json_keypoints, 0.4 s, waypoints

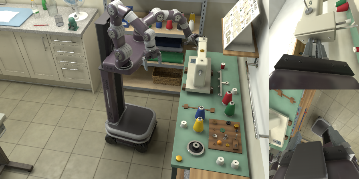R 298 -243 333, 13 -4 -99, -70 -71 -7, 94. L 544 319 213, 61 -74 28, 50 8 -87, 17. Base. Camera 716 -1612 1418, -28 69 -67, 94 34 -4
{"right": {"points": [282.3, -238.5, 451.5, 338.0, -202.1, 336.5, 258.5, -283.5, 328.8]}, "left": {"points": [470.7, 408.6, 179.7, 552.6, 320.7, 197.4, 534.5, 317.8, 229.0]}, "base": [0.0, 0.0, 0.000]}

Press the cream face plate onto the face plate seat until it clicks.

{"right": {"points": [282.3, -242.9, 450.5, 338.0, -206.1, 335.6, 258.6, -287.4, 327.6]}, "left": {"points": [474.6, 398.5, 182.1, 550.5, 308.1, 206.3, 540.6, 306.7, 223.6]}, "base": [0.0, -0.3, -0.001]}
